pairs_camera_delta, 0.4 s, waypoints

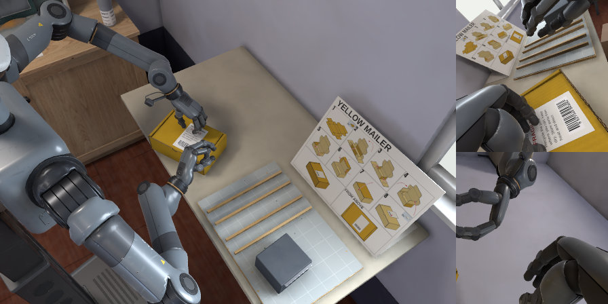R -56 4 1234, 79 -24 56, -7 -95 -31, 17, tips 16 30 124, 25 64 125, 6 63 124, -13 40 66. L -136 -88 1385, -4 57 82, -92 -34 19, 28, tips 17 -25 123, 26 -69 124, 6 -70 124, -15 -70 121. Base. Camera 2019, 0 -59 -81

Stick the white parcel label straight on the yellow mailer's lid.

R: position x=-1 y=+0 z=-1 rotation rx=+0.0 ry=+0.1 rz=+0.0 grip=-1 thumb thumb_x=+0 thumb_y=+0 thumb_z=+0 index index_x=+0 index_y=+0 index_z=+1 middle middle_x=+0 middle_y=+0 middle_z=+0 ring ring_x=+0 ring_y=+0 ring_z=+0 | L: position x=-31 y=-1 z=+18 rotation rx=+0.4 ry=-2.1 rz=-0.7 grip=+19 thumb thumb_x=+0 thumb_y=+10 thumb_z=+0 index index_x=+1 index_y=-8 index_z=+0 middle middle_x=+0 middle_y=-8 middle_z=+0 ring ring_x=-1 ring_y=-8 ring_z=+0 | base forward=+0 left=+0 turn_left=+0.0
